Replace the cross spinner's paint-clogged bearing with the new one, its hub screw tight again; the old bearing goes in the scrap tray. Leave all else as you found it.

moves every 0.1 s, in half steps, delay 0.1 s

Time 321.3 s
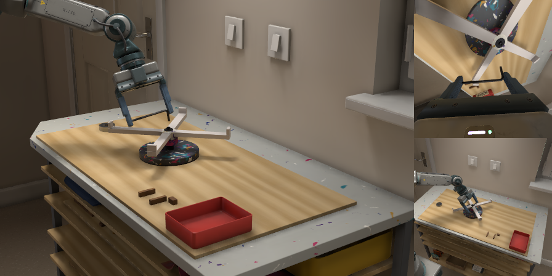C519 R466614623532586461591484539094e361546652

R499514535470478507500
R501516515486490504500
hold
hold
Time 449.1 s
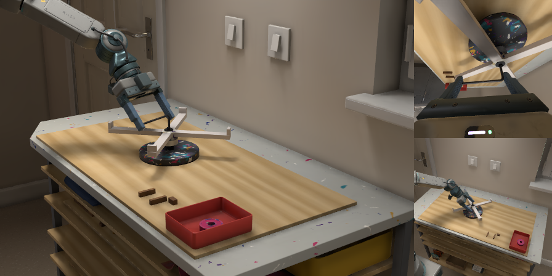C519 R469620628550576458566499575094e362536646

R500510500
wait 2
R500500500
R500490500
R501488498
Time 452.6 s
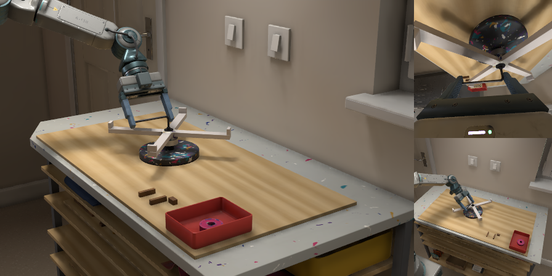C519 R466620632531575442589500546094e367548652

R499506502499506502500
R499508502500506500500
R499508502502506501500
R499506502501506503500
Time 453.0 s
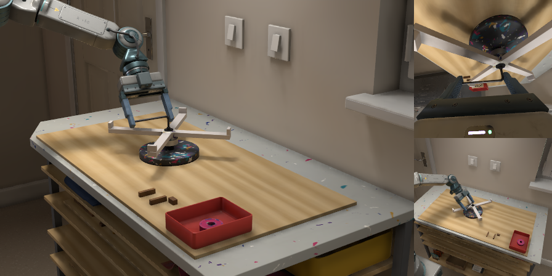C519 R466620632529575441590500544094e367548652

R499506502501508503500
hold
R499508502500506500500
R499508502500506500500
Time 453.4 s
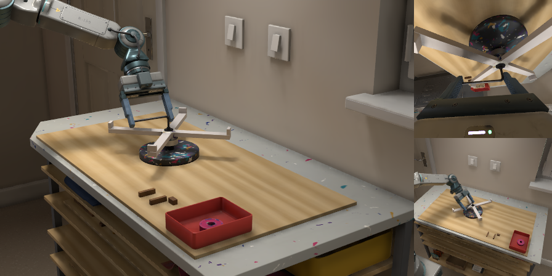C519 R466620632527576440591500541094e368549652

R499506502501508503500
R499506502
R499506502501506503500
R499508502500506500500
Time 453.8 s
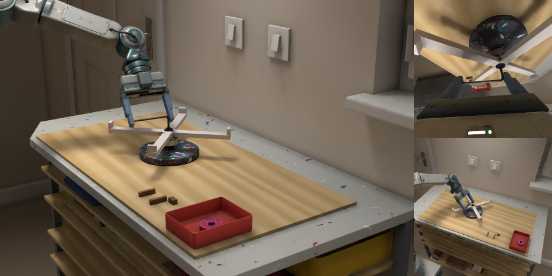C519 R466620632525576440592500539094e369550652

R499508504500508500500
hold
R499508502501506503500
R499508502501508503500
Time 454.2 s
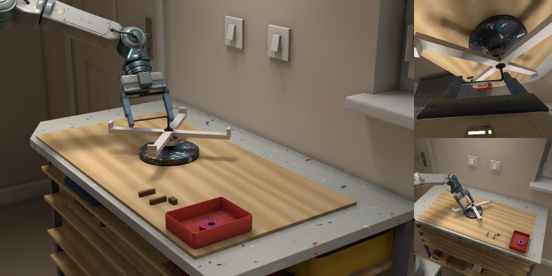C519 R466620633524575439593499536094e369551652

hold
R502502501500498500500
hold
hold
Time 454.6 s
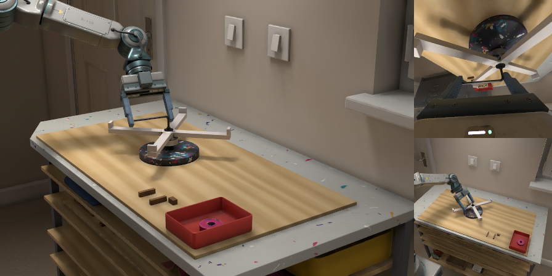C519 R466620633523575439594500535094e369551652

hold
hold
R501502503500504500500
R501502503500506500500
hold
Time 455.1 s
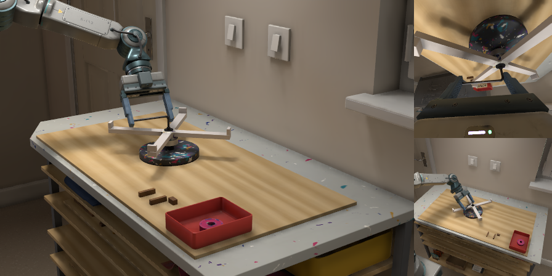C519 R466620633524575439593500537094e369551652

R499502502501506498500
R499502504501508498500
R500500500500500500500
hold
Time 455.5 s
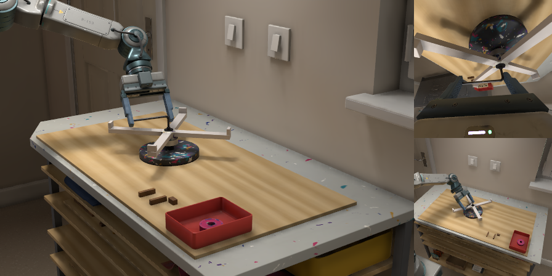C519 R465620633523575438594500535094e370551652

hold
hold
hold
hold
R503500499500496500500
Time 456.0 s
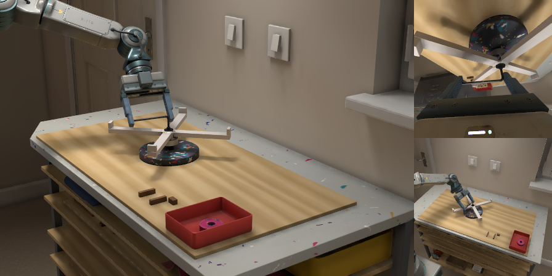C519 R466620633524575439593500537094e369550652

R503500499500492500500
R501500496501490498500
R503496497500488500500
R503482499500492500500
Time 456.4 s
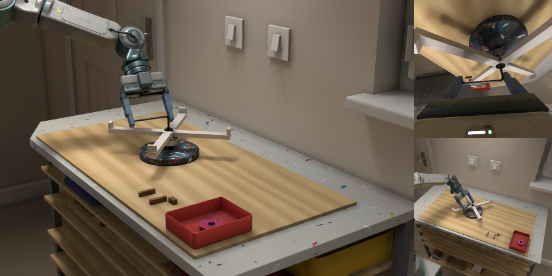C519 R466620632526575440592500540094e368549652

R501468496503500499500
R500470475521514494500
R501484448539526490500
R504502425556538485500
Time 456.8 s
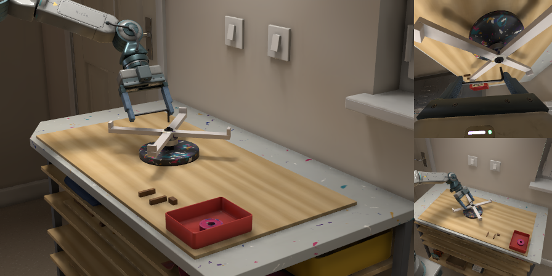C519 R466616631528578444591496541094e367544649

R505514417565544484500
R504518413569546483500
R505518411569544483500
R506516413567546483500
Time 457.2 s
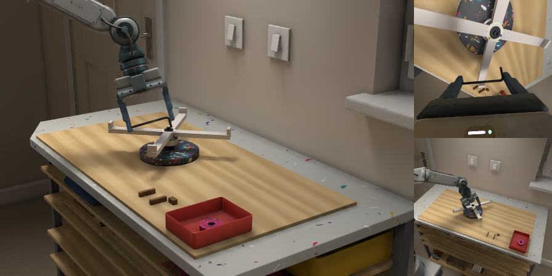C519 R466618616525592470597477510094e372527632

R508516414567546483500
R509514417565542484500
R509510418562540485500e532470369
R506510420562542485500e532486388
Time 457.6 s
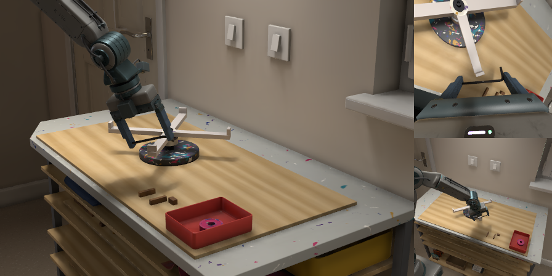C519 R468622598534594508589470465094e379514603

R509512418564544486500
R511526417560542485500
R512548422556538485500
R509558442541528486500
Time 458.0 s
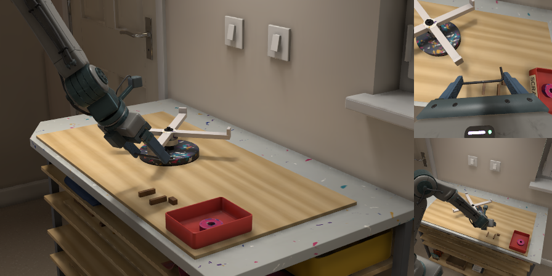C519 R469625580553576537567489427094e388514583

R505556468520514492500
R501540490507506498500
R500518500
R500504500500500500500
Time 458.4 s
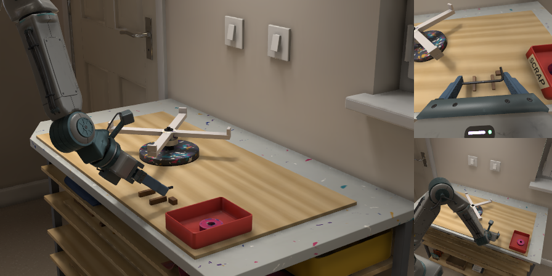C519 R471636572563565543556501417094e400523576

hold
hold
R500506500
R502516501
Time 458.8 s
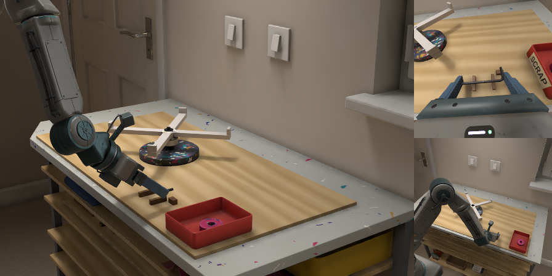C519 R471637572563565543556501417094e401524576

R504522499500498500500
R504522499
R500516500
hold
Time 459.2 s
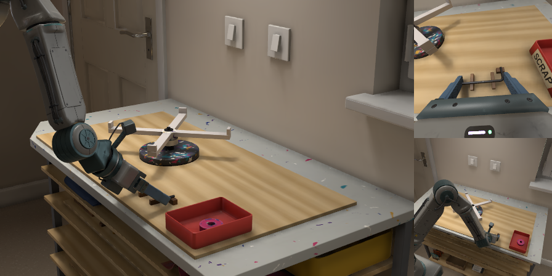C519 R471641572562565544557501418094e404527576

hold
hold
R500500500500500500510
hold
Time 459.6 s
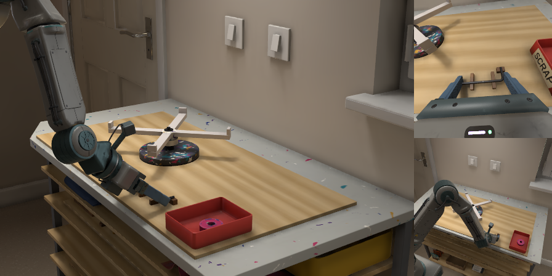C519 R471641572562565544557500418099e404527576

hold
hold
R500494500
R500474500
R498448499500500500503
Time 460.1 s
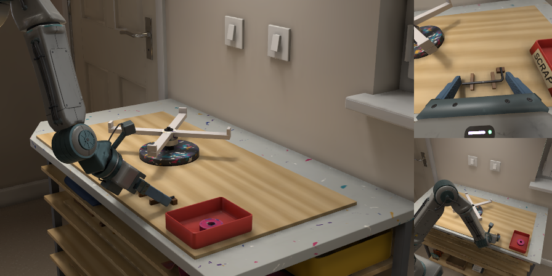C519 R471641572562565544557500418104e404527576

R490420492
R478406484500500500504
R464406475
R460418469
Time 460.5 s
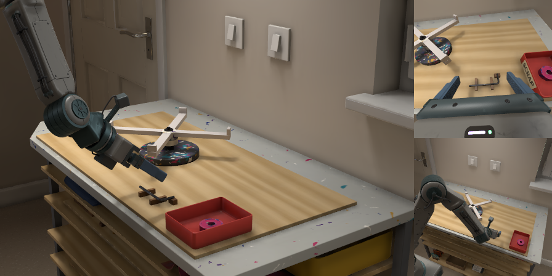C519 R468624569563565544557500418109e392517575

R467438474
R477456482
R488478492
hold
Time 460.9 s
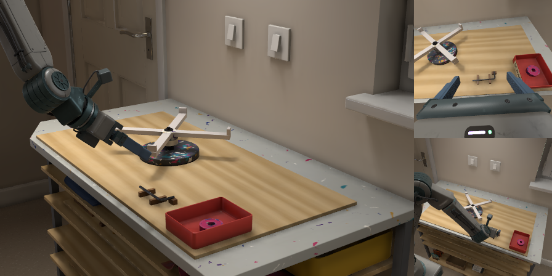C519 R462612565562565544557500418109e379508572

hold
hold
hold
hold
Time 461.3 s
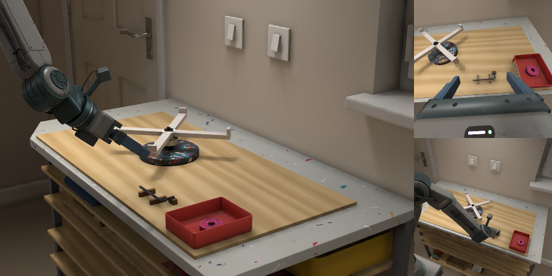C519 R461612564562565544557501418109e378508572

hold
hold
hold
hold
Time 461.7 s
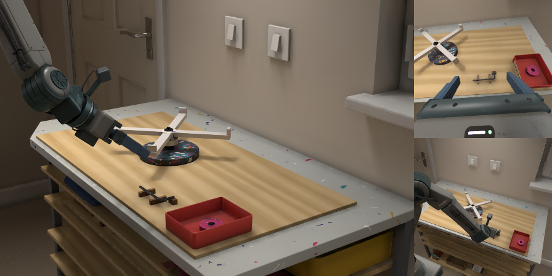C519 R461612565562565544557501418109e378508572

hold
hold
hold
hold
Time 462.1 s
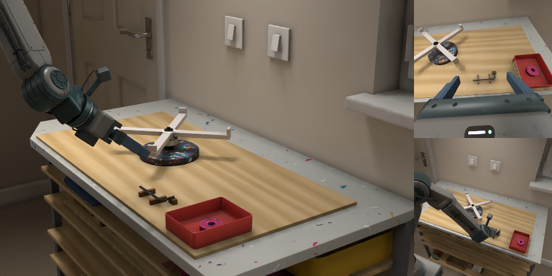C519 R461612565562565544557501418109e378508572

done
